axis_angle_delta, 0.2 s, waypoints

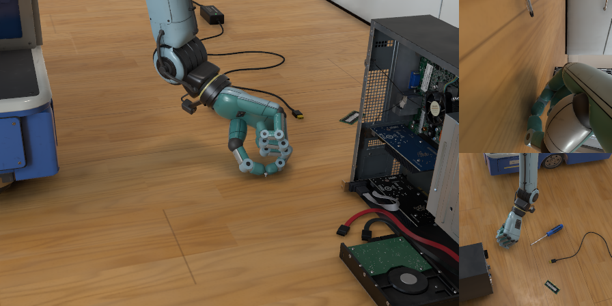R 382 627 7, 74 -3 -67, 4 100 0, 0, tips 21 43 128, 22 62 130, 8 53 80, -12 49 71, -26 48 65. Camera 1283 236 573, -83 29 -47, 32 95 3

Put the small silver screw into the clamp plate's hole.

position: 0.0 -0.1 0.0; thumb: 0.1 0.3 -0.1; index: 0.1 -0.3 -0.2; middle: 0.0 0.0 0.0; ring: 0.0 0.0 -0.1; little: 0.1 0.0 0.0
